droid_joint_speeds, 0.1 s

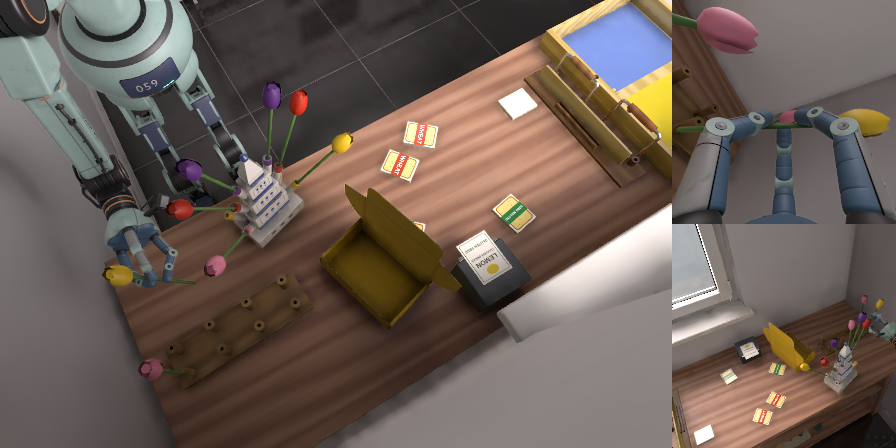R joints 21 49 112 -22 -81 58, 632 -163 228, 100 1 2, 0 -77 63, 18, tips 0 -23 146, 21 10 147, -5 3 144. Torso joints 278. Base. Camera 984 46 1007, -32 16 -93, 52 86 -3

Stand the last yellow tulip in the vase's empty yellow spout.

[-0.34, -0.20, 0.72, 0.88, -0.35, 0.20, 0.97, 0.000, 0.000, 0.000, 0.000, 0.000, 0.000, 0.000, 0.000, 0.000, 0.000, 0.000, 0.000, 0.00]
